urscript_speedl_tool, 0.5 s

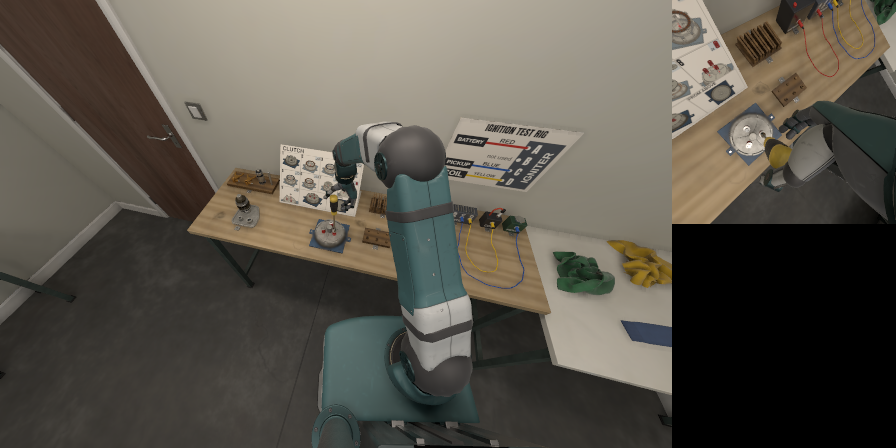R -3 648 577, -60 80 5, 80 60 -7, 66, tips 15 6 124, 24 88 126, 6 87 126. Base. Head 1 54. Camera 925, 0 81 59, 100 0 0

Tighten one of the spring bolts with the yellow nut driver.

speedl(in_tool([0.007, -0.002, 0.002, 0.00, -1.16, -1.55]), a=5)
rq_move(78)
set_thumb([0.000, 0.000, 0.000])
set_index([0.000, 0.000, 0.000])
set_middle([0.000, 0.000, 0.000])
set_base([0.000, 0.000, 0.000])
set_head([0.00, 0.00])
